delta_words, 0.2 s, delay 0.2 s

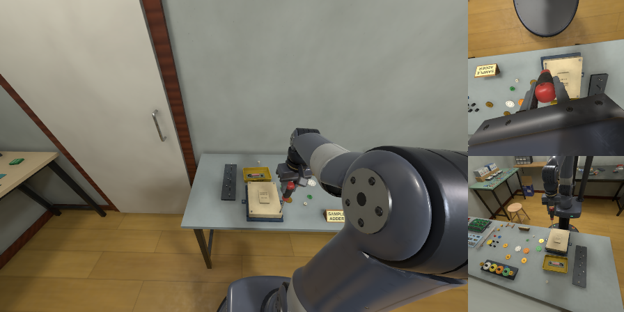R 209 480 379, 1 100 0, -99 1 -15, 31. Base. Camera 1504, 0 64 77, 100 0 0

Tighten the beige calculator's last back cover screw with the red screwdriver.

R right 1 up 6 ccw 32 close 10 B500500500
